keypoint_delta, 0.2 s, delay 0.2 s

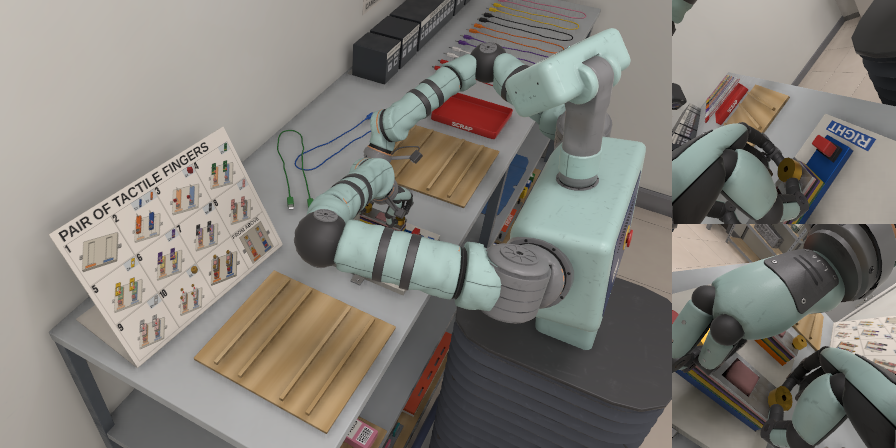R 82 942 1075, 0 100 1, -59 1 -81, 9, tips 15 23 91, 15 53 91, 5 37 56. L 153 943 1037, -1 100 0, -65 -1 -76, 8, tips 17 -24 90, 15 -54 92, 6 -37 55. Base. Camera 1847, 1 68 74, 100 -1 0

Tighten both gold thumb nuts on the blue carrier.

R501501502498500485501499507t502518491i504483490m500500498 L502500500504499509501499489t499483491i503517489m500499498 B500500500
